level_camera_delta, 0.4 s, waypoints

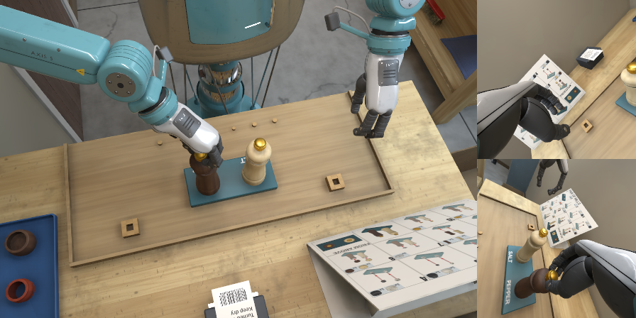R -50 616 286, -1 100 1, 87 2 -50, 17, tips 15 30 124, 24 62 125, 6 62 125. L 249 571 342, 0 100 0, -13 0 99, 31, tips 15 -24 124, 24 -70 125, 7 -70 125. Base. Camera 819, 3 91 41, 100 -4 0

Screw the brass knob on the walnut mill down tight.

R501500500499585500486t502515496i499494498m499492496 L500500500500500500501t501500500i500500500m500500500 B500500500
